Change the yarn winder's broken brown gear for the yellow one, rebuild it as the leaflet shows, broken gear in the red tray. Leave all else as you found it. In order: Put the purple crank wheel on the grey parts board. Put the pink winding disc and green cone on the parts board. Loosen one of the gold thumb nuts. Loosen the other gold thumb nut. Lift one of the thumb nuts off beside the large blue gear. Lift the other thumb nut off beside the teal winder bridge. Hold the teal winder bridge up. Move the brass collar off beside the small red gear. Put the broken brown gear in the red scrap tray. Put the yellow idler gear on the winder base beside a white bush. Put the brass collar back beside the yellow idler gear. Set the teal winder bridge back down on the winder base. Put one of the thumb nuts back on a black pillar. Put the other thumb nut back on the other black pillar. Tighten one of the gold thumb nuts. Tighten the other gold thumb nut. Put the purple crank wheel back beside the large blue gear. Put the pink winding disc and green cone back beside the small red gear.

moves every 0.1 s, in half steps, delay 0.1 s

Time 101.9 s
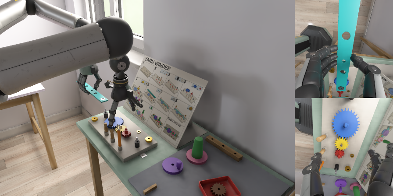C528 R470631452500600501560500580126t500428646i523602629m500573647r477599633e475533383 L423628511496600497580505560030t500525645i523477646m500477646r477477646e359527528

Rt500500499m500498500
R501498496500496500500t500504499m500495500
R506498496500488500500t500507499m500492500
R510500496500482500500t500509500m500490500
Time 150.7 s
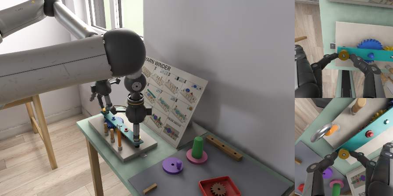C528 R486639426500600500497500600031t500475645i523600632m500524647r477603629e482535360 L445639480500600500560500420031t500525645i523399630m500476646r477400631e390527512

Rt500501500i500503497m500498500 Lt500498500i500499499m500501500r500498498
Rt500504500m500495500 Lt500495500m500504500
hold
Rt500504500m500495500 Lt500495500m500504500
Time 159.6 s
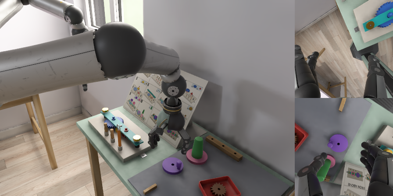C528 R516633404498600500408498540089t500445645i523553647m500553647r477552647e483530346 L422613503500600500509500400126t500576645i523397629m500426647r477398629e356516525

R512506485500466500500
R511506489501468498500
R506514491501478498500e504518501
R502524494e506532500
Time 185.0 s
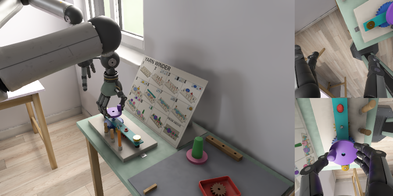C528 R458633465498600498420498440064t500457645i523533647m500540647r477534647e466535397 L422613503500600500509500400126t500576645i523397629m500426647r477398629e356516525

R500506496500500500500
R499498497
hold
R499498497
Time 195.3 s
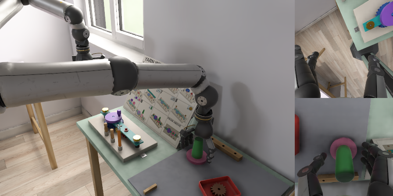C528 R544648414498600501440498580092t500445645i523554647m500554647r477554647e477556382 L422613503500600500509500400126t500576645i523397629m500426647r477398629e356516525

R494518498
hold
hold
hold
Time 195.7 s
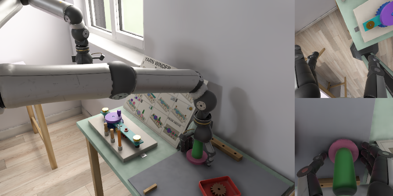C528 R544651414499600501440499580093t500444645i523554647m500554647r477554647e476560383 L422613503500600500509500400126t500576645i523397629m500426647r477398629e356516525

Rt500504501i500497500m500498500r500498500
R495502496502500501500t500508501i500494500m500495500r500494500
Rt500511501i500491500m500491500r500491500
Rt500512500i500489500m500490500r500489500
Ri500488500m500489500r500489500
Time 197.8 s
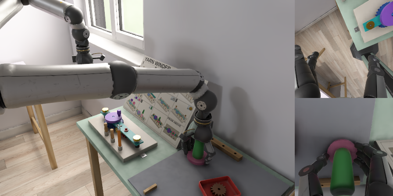C528 R544650414499600501440498580068t500453645i523535647m500539647r477533647e476559382 L422613503500600500509500400126t500576645i523397629m500426647r477398629e356516525

R490428494i500484497m500487498r500486497
R479412494
R459426490
R437462486
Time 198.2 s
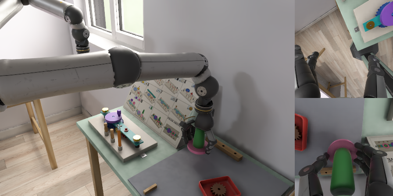C528 R543635414499600502440498580068t500453645i523535647m500539647r477533647e479547376 L422613503500600500509500400126t500576645i523397629m500426647r477398629e356516525

R425480488
R413490491500498500500e508472430
R398494496e503466439
R392498511499496502500e500478463
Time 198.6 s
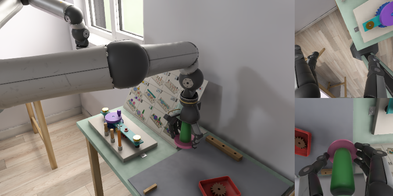C528 R528630412500600502440499580068t500453645i523535647m500539647r477533647e484538355 L422613503500600500509500400126t500576645i523397629m500426647r477398629e356516525

R397500532501492503500e496480499
R410502553501490503500e495482530
R421500570499490502500
R427498576499488502500
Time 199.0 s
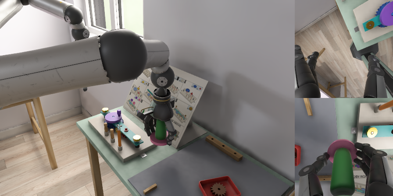C528 R506630418499600502436498577068t500453645i523535647m500539647r477533647e483533351 L422613503500600500509500400126t500576645i523397629m500426647r477398629e356516525

R424500577499488502500
R419500569500486500500
R415498557502482501500e486498557
R414502543502480501500
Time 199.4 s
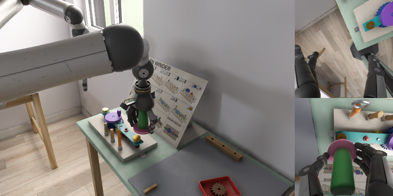C528 R490630435499600501429499571068t500453645i523535647m500539647r477533647e481534365 L422613503500600500509500400126t500576645i523397629m500426647r477398629e356516525

R424508530502480501500
R448520516
R479530505500496500500
R496522499
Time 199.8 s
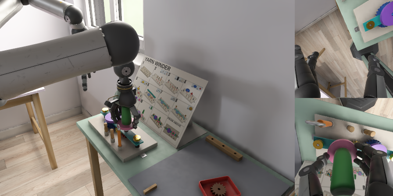C528 R474633443498600501421498561068t500453645i523535647m500539647r477533647e479534373 L422613503500600500509500400126t500576645i523397629m500426647r477398629e356516525

hold
R500500496
hold
hold
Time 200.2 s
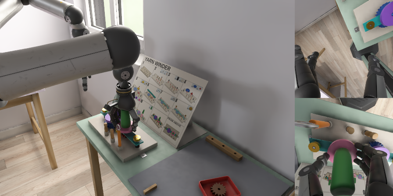C528 R474636443498600501420498561068t500453645i523535647m500539647r477533647e479536374 L422613503500600500509500400126t500576645i523397629m500426647r477398629e356516525

hold
R501498498
R503498499
R503498499
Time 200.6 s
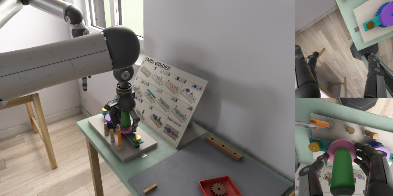C528 R474636443498600501420498561068t500453645i523535647m500539647r477533647e479536374 L422613503500600500509500400126t500576645i523397629m500426647r477398629e356516525

hold
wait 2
R496498499
R494500500
R494502498
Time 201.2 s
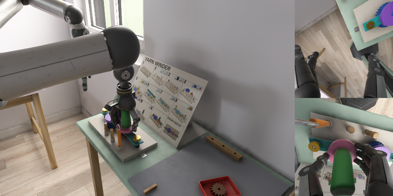C528 R474636443498600501420498561068t500453645i523535647m500539647r477533647e479536374 L422613503500600500509500400126t500576645i523397629m500426647r477398629e356516525

R497504497
R499504497
R501506498
R499506497
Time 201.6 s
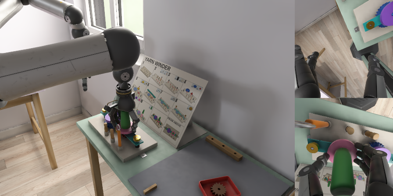C528 R473638443498600501420498561068t500453645i523535647m500539647r477533647e479537374 L422613503500600500509500400126t500576645i523397629m500426647r477398629e356516525

R499506497
R499508497
R499508497
R499498497
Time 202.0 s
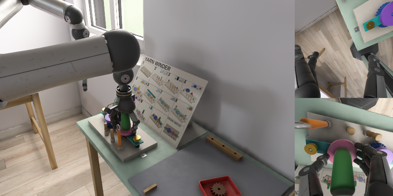C528 R473639443498600501420498561068t500453645i523535647m500539647r477532647e479538375 L422613503500600500509500400126t500576645i523397629m500426647r477398629e356516525

hold
hold
hold
hold
hold
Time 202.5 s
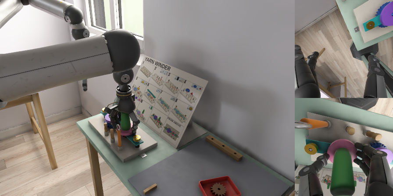C528 R473639443498600501420498561068t500453645i523535647m500539647r477532647e479538375 L422613503500600500509500400126t500576645i523397629m500426647r477398629e356516525

hold
R499502497t500532494i500482496m500485497r500484496
R499506497t500534494m500484497r500483496
R499510497
R499512497
R499516497
R499520497
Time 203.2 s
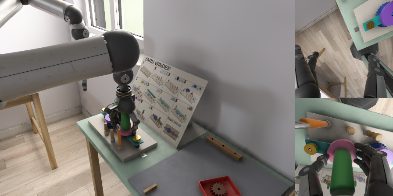C528 R473640443499600501420498561068t500453645i523535646m500539646r477532647e479539375 L422613503500600500509500400126t500576645i523397629m500426647r477398629e356516525

hold
hold
hold
hold
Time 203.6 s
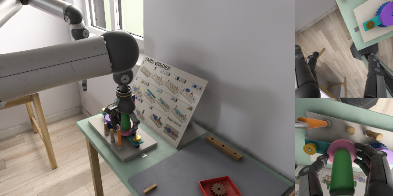C528 R474640443499600501420498561068t500453645i523535646m500539646r477532646e479539375 L422613503500600500509500400126t500576645i523397629m500426647r477398629e356516525

R500512496
R500508496
R500504496
R498498495
R498494495
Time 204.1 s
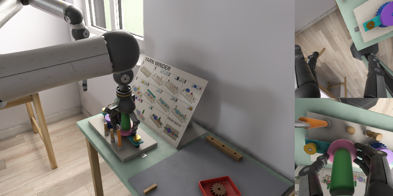C528 R474640443499600501420498561068t500453645i523535646m500539646r477532646e479539375 L422613503500600500509500400126t500576645i523397629m500426647r477398629e356516525

R499490497
R499486497
R499486497
R499490497
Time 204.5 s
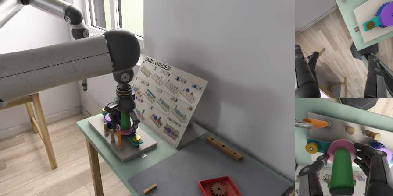C528 R473638443498600501420498561068t500453645i523535646m500539646r477532647e479538374 L422613503500600500509500400126t500576645i523397629m500426647r477398629e356516525

hold
R499498497
R499502497
R499506497
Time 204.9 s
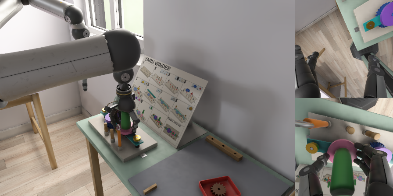C528 R474638443499600501420498561068t500453645i523535646m500539646r477532647e479538374 L422613503500600500509500400126t500576645i523397629m500426647r477398629e356516525

hold
hold
hold
hold
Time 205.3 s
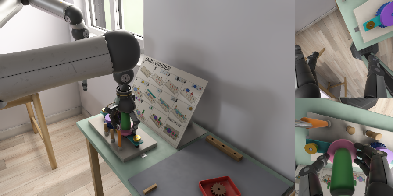C528 R474639443498600501420498561068t500453645i523535646m500539646r477532647e479539375 L422613503500600500509500400126t500576645i523397629m500426647r477398629e356516525

R497500497
R499502497
R499502497
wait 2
Rt500517499i500491499m500492500r500491499
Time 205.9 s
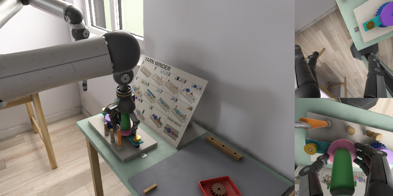C528 R473640443499600501420498561068t500453645i523535647m500539646r477532647e479539375 L422613503500600500509500400126t500576645i523397629m500426647r477398629e356516525

R499498497t500501500i500499500m500499500r500499500
Rt500499500i500501500m500501500r500501500
R499496497
R500492496t500499500i500501500m500501500r500501500
R500490496m500501500r500501500
R499488497t500496500i500505500m500505500r500505500
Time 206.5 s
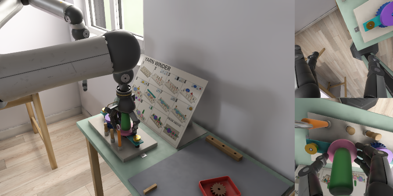C528 R474639443498600501420498561073t500450645i523537647m500541646r477535647e479539374 L422613503500600500509500400126t500576645i523397629m500426647r477398629e356516525

R499482497t500492500i500513499m500508500r500513499
R499470497t500490500i500516500m500511500r500519499
R500456500t500490500i500515500m500512500r500518500e496472499
R498436499t500489500i500512500m500512500r500515500e487440499
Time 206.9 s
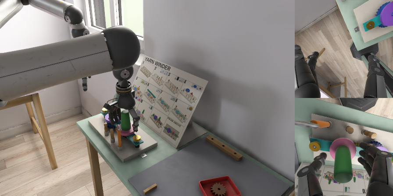C528 R473634443499600501420498561089t500443645i523550647m500550647r477549647e479537374 L422613503500600500509500400126t500576645i523397629m500426647r477398629e356516525

R499418497t500493500r500508500e484432496
R500406494t500497500e481428488
R502406484t500501500i500502500e480426481
R511418457e489442457
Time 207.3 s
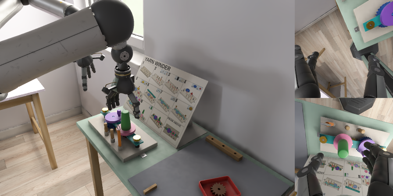C528 R474616442499600501420498561106t500436645i523559647m500560647r477559647e476522372 L422613503500600500509500400126t500576645i523397629m500426647r477398629e356516525

R521438431t500502500e495450436
R525454415e494454424
R527460412e495466421
R522468418
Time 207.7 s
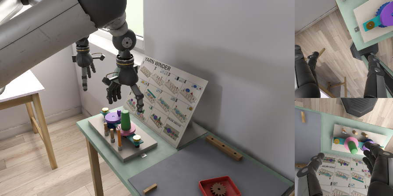C528 R478603428498600502421498561104t500438645i523560647m500560647r477560647e474510357 L422613503500600500509500400126t500576645i523397629m500426647r477398629e356516525

R521470426
R515478446
R510486465
R503492482
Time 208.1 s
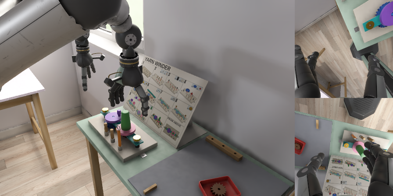C528 R482597414498600502421497561104t500438645i523560647m500560647r477560647e474507342 L422613503500600500509500400126t500576645i523397629m500426647r477398629e356516525

hold
hold
hold
hold
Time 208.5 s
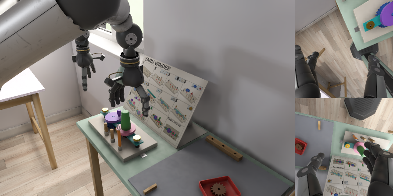C528 R483597413498600501421498561104t500438645i523560647m500560647r477560647e473507340 L422613503500600500509500400126t500576645i523397629m500426647r477398629e356516525

hold
hold
hold
hold
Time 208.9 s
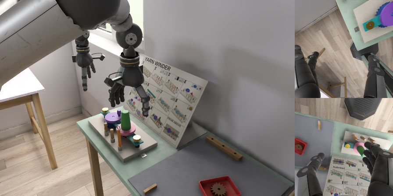C528 R483597413498600501421498561104t500438645i523560647m500560647r477560647e473507340 L422613503500600500509500400126t500576645i523397629m500426647r477398629e356516525

hold
R499498497
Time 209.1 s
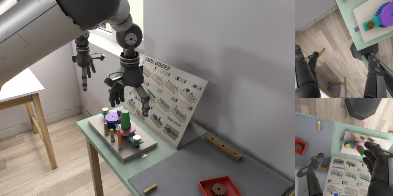C528 R483597413498600501421498561104t500438645i523560647m500560647r477560647e473507340 L422613503500600500509500400126t500576645i523397629m500426647r477398629e356516525

done
